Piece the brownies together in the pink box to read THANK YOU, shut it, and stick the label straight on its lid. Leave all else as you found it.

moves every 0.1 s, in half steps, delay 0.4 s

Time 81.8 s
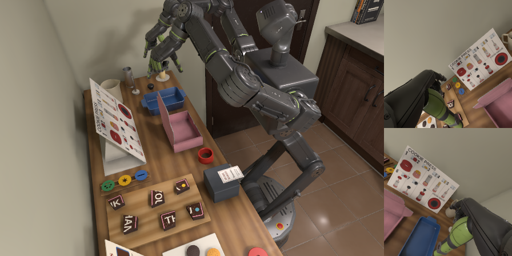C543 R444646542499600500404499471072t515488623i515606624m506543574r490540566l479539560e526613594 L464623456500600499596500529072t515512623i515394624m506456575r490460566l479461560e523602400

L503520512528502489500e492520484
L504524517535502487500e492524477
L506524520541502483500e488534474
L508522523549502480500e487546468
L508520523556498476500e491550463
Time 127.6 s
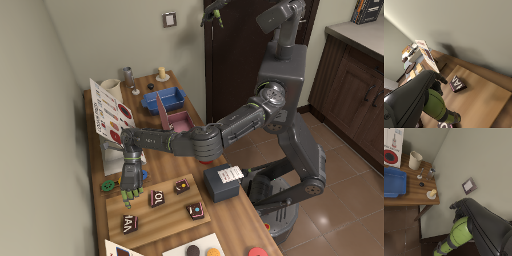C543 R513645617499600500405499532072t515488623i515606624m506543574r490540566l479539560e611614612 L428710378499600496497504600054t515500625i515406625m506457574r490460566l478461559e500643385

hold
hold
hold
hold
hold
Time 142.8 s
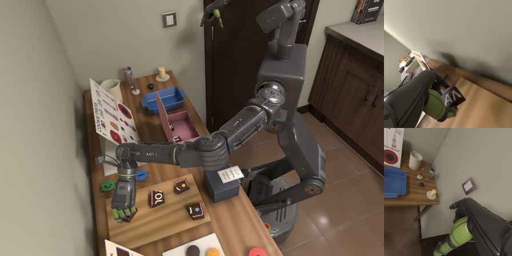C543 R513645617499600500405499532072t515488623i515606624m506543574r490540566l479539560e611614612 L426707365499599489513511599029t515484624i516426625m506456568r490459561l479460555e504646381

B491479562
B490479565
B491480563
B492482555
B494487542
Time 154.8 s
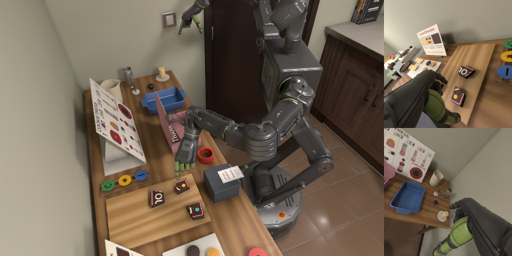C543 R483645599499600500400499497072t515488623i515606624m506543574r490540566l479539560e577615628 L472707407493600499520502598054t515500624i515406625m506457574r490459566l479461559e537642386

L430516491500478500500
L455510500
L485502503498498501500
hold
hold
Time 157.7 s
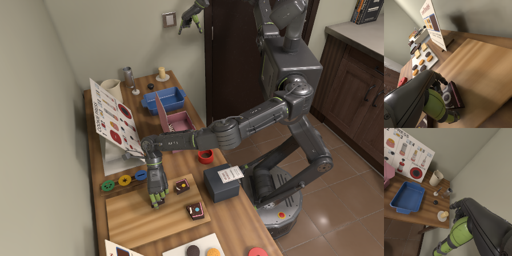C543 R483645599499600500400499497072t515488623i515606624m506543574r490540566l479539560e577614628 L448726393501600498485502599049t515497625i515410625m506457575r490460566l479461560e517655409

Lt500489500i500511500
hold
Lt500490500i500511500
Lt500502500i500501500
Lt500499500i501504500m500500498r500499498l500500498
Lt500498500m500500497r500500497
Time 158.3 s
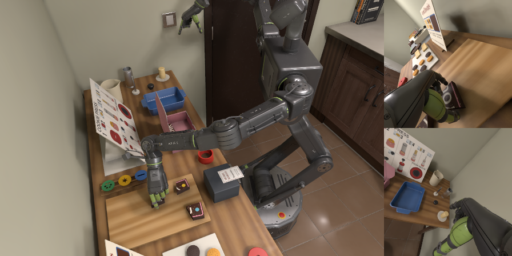C543 R483645599499600500400499497072t515488623i515606624m506543574r490540566l479539560e577614628 L448726393501600498485502599041t515492625i515416626m506457575r490460566l479461560e517655408

Lt501495500m500500497r500500497l501500497
Li500504500m500500497r500500497
L502496499m500500497l500499498
L502488499m500500497
L502476499t500495499i501505499r499499499l500499499
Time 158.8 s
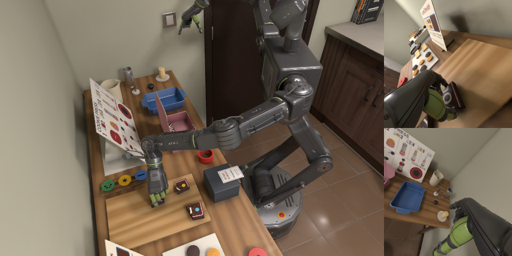C543 R483645599499600500400499497072t515488623i515606624m506543574r490540566l479539560e577614628 L448726393501600498485502599037t515490625i515420626m506456572r490460564l479461558e517655408

L504466500
L504460500
L502458499
L502468499
L502484499
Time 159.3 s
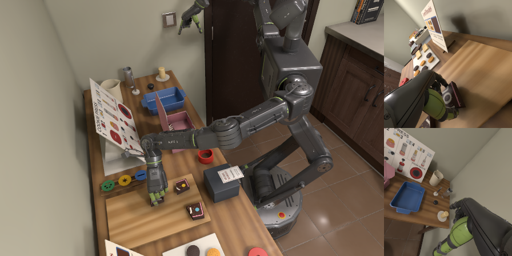C543 R483645599499600500400499497072t515488623i515606624m506543574r490540566l479539560e577614628 L449722393501600498485502599035t515489624i515421625m506456568r490459561l479460555e518653407

hold
hold
L511454502500516500500
L522410508500534500500e544440446
L534392519501548502500e559428436
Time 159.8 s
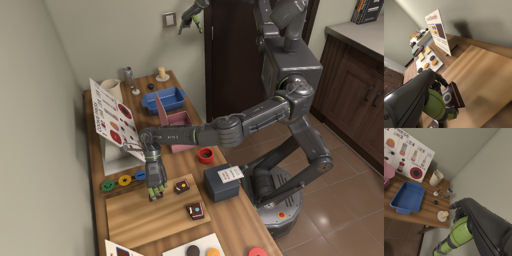C543 R483645599499600500400499497072t515488623i515606624m506543574r490540566l479539560e577614628 L448715393501600498485502599035t515488624i516421625m506456568r490459561l479460555e519650406

L542400535502558499500
L545414547500564500500t500495500i500505500r500499499l500500499
L543430556500564500500
L542446561502564499500
L541456564502564499500
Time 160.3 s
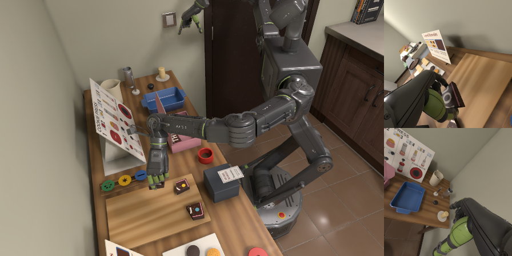C543 R483645599499600500400499497072t515488623i515606624m506543574r490540566l479539560e577614628 L455695397500600498519502598034t515488624i516421625m506456568r490459561l479460555e530637393

L542466568500562500500e540492474
L542472573500562500500e535490480
L541480574502564499500e528498484
L537486576502564499500e523500488
L534492578502562499500
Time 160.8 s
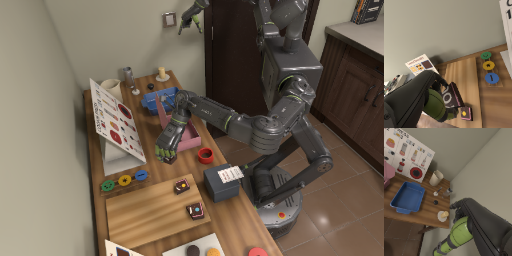C543 R483645599499600500400499497072t515488623i515606624m506543574r490540566l479539560e577614628 L466681415498600498572502569034t515488624i515422625m506456568r490458560l478460555e544632383

L533498581502562499500
L533506584502564499500
L528512584500564500500
L522518586501564502500
L519524588502564499500e474502515
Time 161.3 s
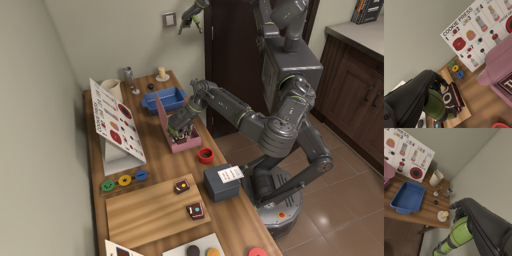C543 R483645599499600500400499497072t515488623i515606624m506543574r490540566l479539560e577614628 L476678436499600499599501515033t515488624i515422625m506456568r490458560l478460555e549632380

L514532588502562499500e464504521
L506542591503562501500e454510528
L496554593503564501500
L483566592500562500500
L468578587500558500500
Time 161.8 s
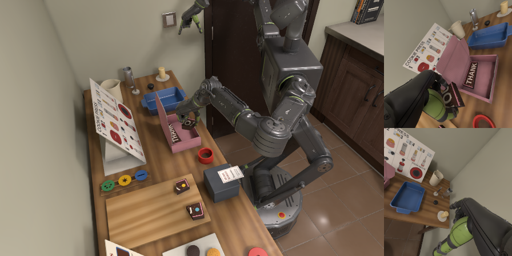C543 R483645599499600500400499497072t515488623i515606624m506543574r490540566l479539560e577614628 L482684461499600500589501455033t515487624i515422625m506456568r490458560l478460555e543634383

L457586580502554499500
L449584561503542501500
L450574544501528502500
L469544522501516502500e474532538
hold
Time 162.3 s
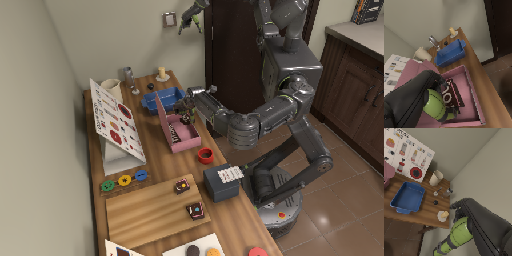C543 R483645599499600500400499497072t515488623i515606624m506543574r490540566l479539560e577614628 L476703486500600501551501414033t515487624i515422625m506456568r490458560l478460555e524643399

hold
hold
hold
hold
L499500498
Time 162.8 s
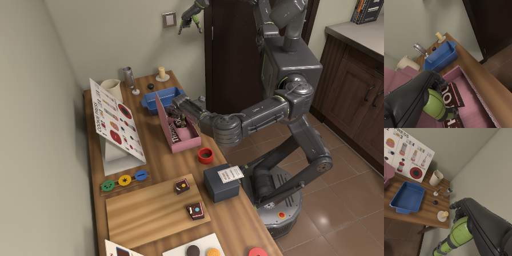C543 R483645599499600500400499497072t515488623i515606624m506543574r490540566l479539560e577614628 L469713492499600502538502407033t515487624i515422625m506456568r490458560l478460555e518650407

L498500497
L501498497
hold
hold
hold
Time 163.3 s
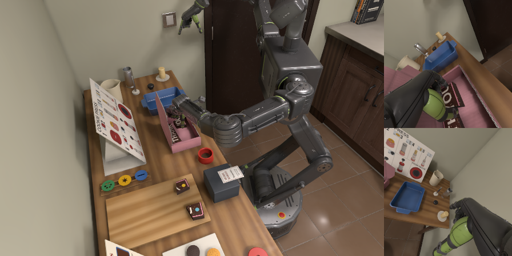C543 R483646599499600500400499497072t515488623i515606624m506543574r490540566l479539560e577614628 L468714492499600502538502408033t515487624i515422625m506456568r490458560l478460555e518651407

L513514501
L523530502
L519540500
L506542498
L501540497
L498536497
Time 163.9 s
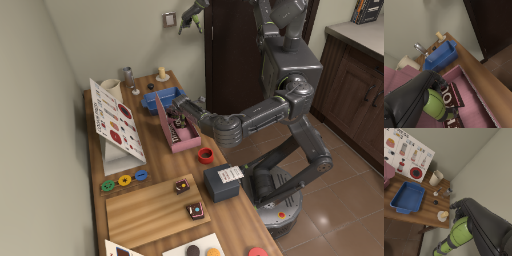C543 R483645599499600500400499497072t515488623i515606624m506543574r490540566l479539560e577614628 L470716492499600502538502407033t515487624i515422625m506456568r490458560l478460555e518652407

L495522496
L492508495
L488500493
L491500494e498500504
L495498496e496496505
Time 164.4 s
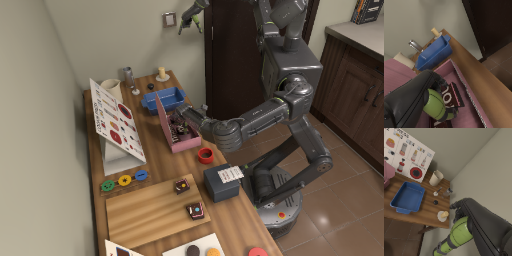C543 R483645599499600500400499497072t515488623i515606624m506543574r490540566l479539560e577614628 L471727492500600502538502408033t515487624i515422625m506456568r490458560l478460555e518658408

Lt501495500
hold
hold
hold
L502498496
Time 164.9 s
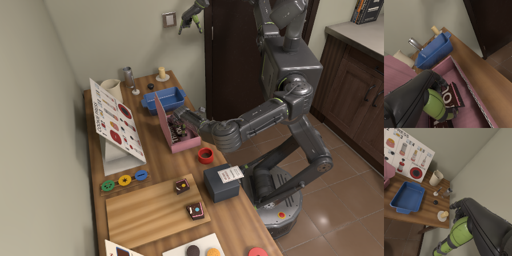C543 R483645599499600500400499497072t515488623i515606624m506543574r490540566l479539560e577614628 L468728491500600502538502407033t515487624i515422625m506456568r490458560l478460555e518658409

hold
L503496498
hold
hold
hold
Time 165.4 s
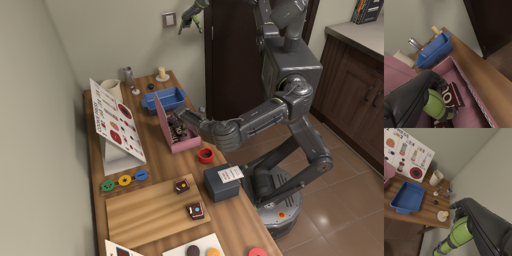C543 R483645599499600500400499497072t515488623i515606624m506543574r490540566l479539560e577614628 L468728491499600502538502407033t516487624i515422625m506456568r490458560l478460555e518658408

Lt500498500i500502500
Lt500501500i500500501
Lt500502500i500498500
Lt500504500i500496500
Lt500507500i500491499m500500502r500500501l500500501
Lt500505500i500493500m500500504r500501503l500500502
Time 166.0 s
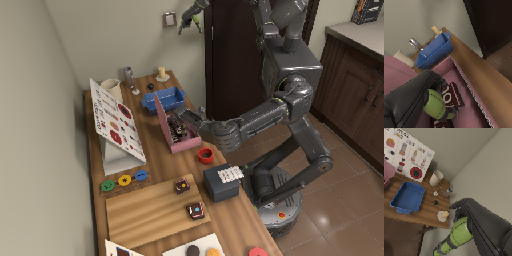C543 R483645599499600500400499497072t515488623i515606624m506543574r490540566l479539560e577614628 L468728491499600502538502408034t516487624i515421626m506456568r490458560l478460555e518658408

Lt499503500m500500504r500502503l500500502
Li500499500m500500503r500501503
Lm500500502r500500502l500500502
Lr500500502
L502494499m500500501r500500502
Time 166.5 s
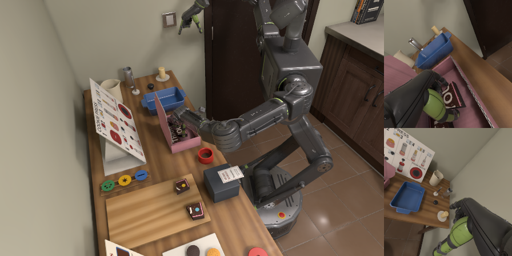C543 R483645599499600500400499497072t515488623i515606624m506543574r490540566l479539560e577614628 L468728491499600502538502408044t516494624i515413626m506457572r490460563l478460556e518658408

L503488498l501500501
L503476498
L501462497l501501501
L502454499
L503452498500502500500
L503458498
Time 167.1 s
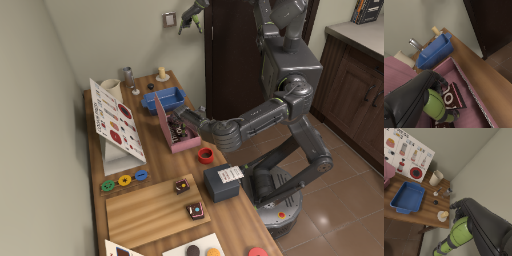C543 R483645599499600500400499497072t515488623i515606624m506543574r490540566l479539560e577614628 L469726491499600502538502407045t515494624i515413625m506457574r490460566l478460559e518657408

L502468499
L502478499
hold
hold
hold
